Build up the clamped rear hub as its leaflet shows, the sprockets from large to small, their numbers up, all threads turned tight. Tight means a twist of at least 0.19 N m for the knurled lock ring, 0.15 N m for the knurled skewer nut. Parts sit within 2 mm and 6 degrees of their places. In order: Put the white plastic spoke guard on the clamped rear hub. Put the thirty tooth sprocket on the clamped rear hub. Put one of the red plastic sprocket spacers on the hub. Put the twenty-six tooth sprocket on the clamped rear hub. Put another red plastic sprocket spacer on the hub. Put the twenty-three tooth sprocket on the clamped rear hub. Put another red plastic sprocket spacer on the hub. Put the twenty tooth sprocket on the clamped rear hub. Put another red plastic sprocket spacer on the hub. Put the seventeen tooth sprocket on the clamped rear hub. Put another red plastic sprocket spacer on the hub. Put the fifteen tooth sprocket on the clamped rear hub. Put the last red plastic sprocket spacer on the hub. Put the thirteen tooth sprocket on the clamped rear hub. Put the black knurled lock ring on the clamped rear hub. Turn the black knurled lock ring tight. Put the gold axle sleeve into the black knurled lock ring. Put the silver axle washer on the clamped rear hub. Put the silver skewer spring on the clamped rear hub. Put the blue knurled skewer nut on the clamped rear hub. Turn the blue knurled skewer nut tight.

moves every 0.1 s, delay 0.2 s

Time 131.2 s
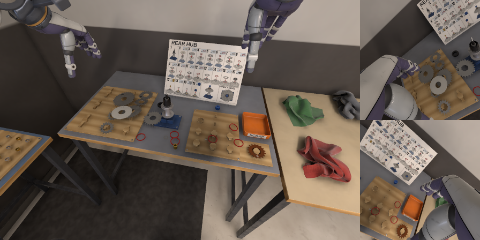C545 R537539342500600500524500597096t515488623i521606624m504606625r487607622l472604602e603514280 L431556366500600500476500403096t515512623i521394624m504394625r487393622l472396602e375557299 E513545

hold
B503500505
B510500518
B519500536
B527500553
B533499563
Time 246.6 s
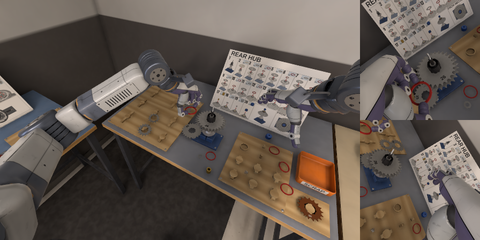C545 R566584331500600500486500599096t515464607i521630606m504630608r488631604l470624584e633548253 L512599362514598484432497427023t517479607i517428608m506455566r490458558l479459553e417583324 E513545

L537512514t500496499i501505498
L521521509501500500500t500495499i501506498m500500499r500500499l500500499
L508527504m500500498r500500498
L500530501r500499498l500499499
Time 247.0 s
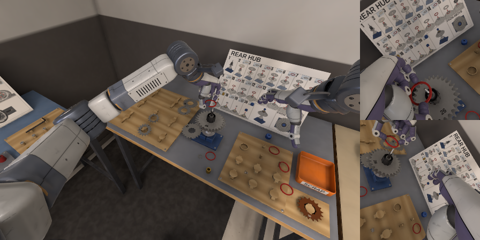C545 R566585331500600500487500599096t515464607i521630606m504630608r488631604l470624584e633548253 L529599369513598483431497427023t517479607i517428608m506455566r490458558l479459553e434580329 E513545

L499529500t500497499i500504499
L499519500m500500501r500500501l501500501
hold
L500501499
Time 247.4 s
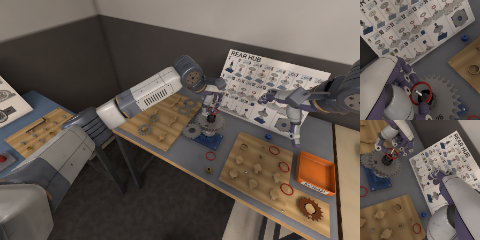C545 R566584331500600500486500599096t515464607i521630606m504630608r488631604l470624584e633548253 L532610370513598483431497428023t517480607i517428608m507455564r490457557l478458552e436586328 E513545

hold
hold
L499502499503500497500
L498504499507500493500
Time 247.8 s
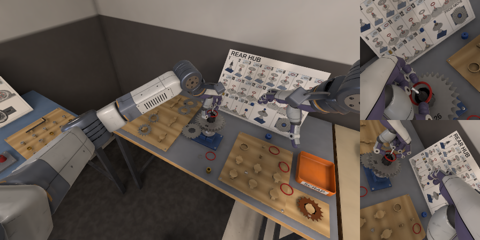C545 R566585331500600500486500599096t515464607i521630606m504630608r488631604l470624584e633548253 L532612370513598484431497427023t517480607i517428608m506455565r490458558l479459553e436587327 E513545

L497506498509500492500
L497506498509500492500
L499505498506500495500
L500505500
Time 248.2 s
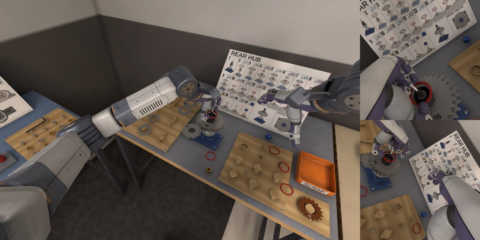C545 R566585331500600500486500599096t515464607i521630606m504630608r488631604l470624584e633548253 L531613370520598491431507428023t517480607i517428608m506455565r490458558l479459553e431590325 E513545

hold
L502502502
L502500502498500501500
L501500502497500502500
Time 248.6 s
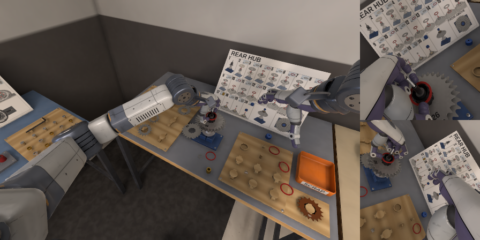C545 R566585331500600500487500599096t515464607i521630606m504630608r488631604l470624584e633548253 L531615370524597496432514428023t517480607i517428608m506455565r490458558l479459553e428593323 E513545

L501500501496500504500m500500501r500500501
L501501501495500505500t500496498i501504498r500501500
L501501501495500505500m500500499r500500499e508490507
L501501501495500504500l500500499
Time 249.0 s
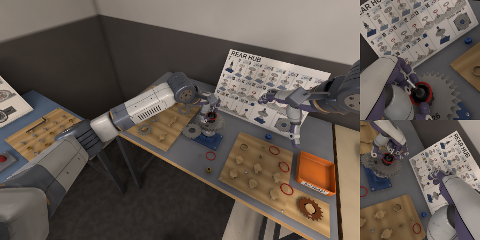C545 R566584331500600500487500599096t515464607i521630606m504630608r488631604l470624584e633548253 L532615370522597493432510428023t517480607i517428608m506455565r490458558l479459553e431592324 E513545

L501502500496500503500i500504499m500500499
L501502500497500503500t500497499
L500503500m500500501r500500501l500500501
L500504500t500496499
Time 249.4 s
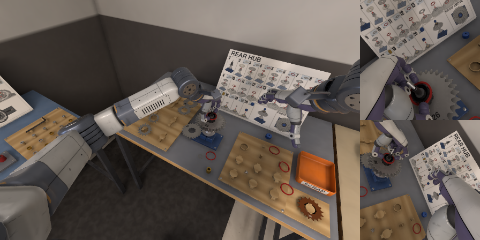C545 R566584331500600500486500599096t515464607i521630606m504630608r488631604l470624584e633548253 L532616370516598486431501427023t517480607i517428608m507455564r490458557l478459552e433589326 E513545

L500506500t500497499
L499506499
hold
hold
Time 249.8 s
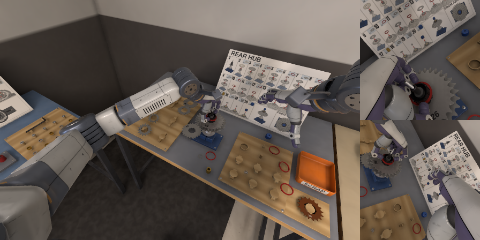C545 R566584331500600500486500599096t515464607i521630606m504630608r488631604l470624584e633548253 L531617370514598485431499427023t517480607i517428608m506455565r490458558l478459553e434589326 E513545

L500500500
hold
hold
Lt500499499i500502499
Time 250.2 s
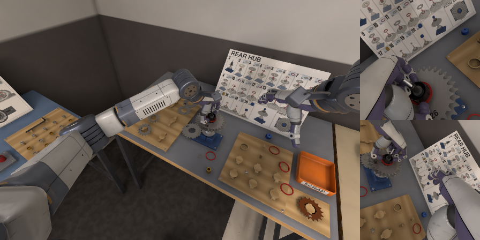C545 R566584331500600500486500599096t515464607i521630606m504630608r488631604l470624584e633548253 L531618370514598485431499427023t517480607i517428608m506455565r490458558l478459553e434589326 E513545

L500499500t499500500i500501500
Lt500502500i500498500
Lt498504501i499495500
Lt499505501i499494500m500501502r500500502l500500501
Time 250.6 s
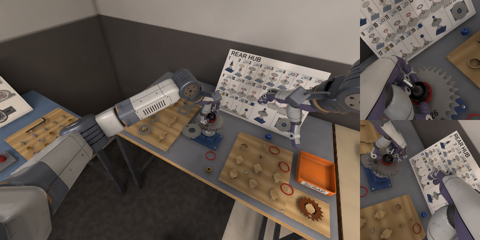C545 R566584331500600500486500599096t515464607i521630606m504630608r488631604l470624584e633548253 L531618370514598485431499427023t517480607i517428608m506455565r490458558l478459553e434589326 E513545

Lt500503500m500501505r500502503
Lm500500506r500502504l501503503
L500496500t500496499i500502499m500500507r500501506l501502506
L500489500t501488497i502510497m500500502r500500503l501501504
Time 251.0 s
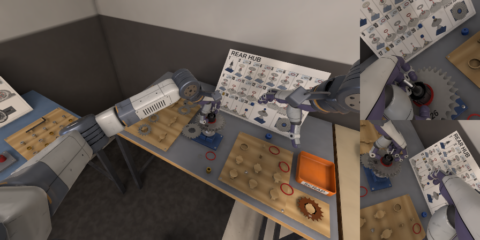C545 R566584331500600500486500599096t515464607i521630606m504630608r488631604l470624584e633548253 L531618370514598485431499427030t516484607i516422608m506456569r490459561l478459554e434589326 E513545

L501476500t500495500i500505500m500500503r500500503l500500503
L501463500t500493498i501507498m499500500r499500500l500499500
L493458501t500503501i500498502m500500501r500500501l500500501
L478466502500500501500t501498499i501505499m500500499r500500499l500500499
